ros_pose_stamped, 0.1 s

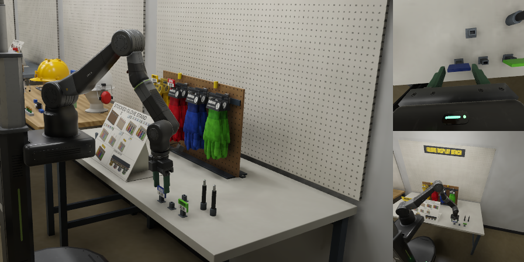R 270 -518 61, 7 0 -100, -1 -100 0, 65. Base. Camera -587 -1922 718, 57 78 -25, 82 -58 4
pose: {position: {x: 0.2702, y: -0.5178, z: 0.0608}, orientation: {x: -0.999, y: 0.003, z: -0.034, w: 0.001}}
gripper: {position: 0.0648}
base: {forward: 0.0000, left: 0.0000, turn_left: 0.000}

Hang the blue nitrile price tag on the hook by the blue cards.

pose: {position: {x: 0.2706, y: -0.5186, z: 0.0550}, orientation: {x: -0.999, y: 0.003, z: -0.035, w: 0.000}}
base: {forward: 0.0000, left: -0.0002, turn_left: 0.000}
